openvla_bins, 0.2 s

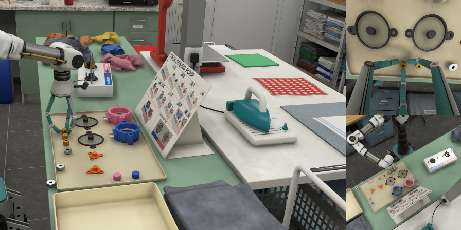R -405 55 1625, -7 91 40, -17 39 -91, 27, tips 0 -20 199, 17 10 199, -17 10 199. Base. Camera 752, 7 -91 -40

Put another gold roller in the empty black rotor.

128 128 128 128 128 128 28 128 130 128 127 127 128 130 127 128 128 128 128
